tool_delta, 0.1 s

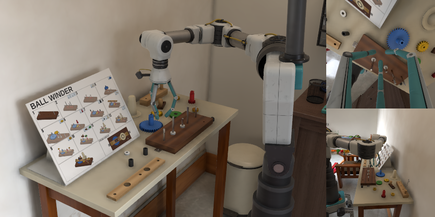R -5 773 1580, 1 100 0, 45 0 89, 33, tips 0 -23 199, 19 12 199, -20 12 199. Base. Camera 869, 0 43 90, 100 -1 0

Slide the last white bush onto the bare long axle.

R537428512500501519501t500500500i500500500m500499500 B500500500
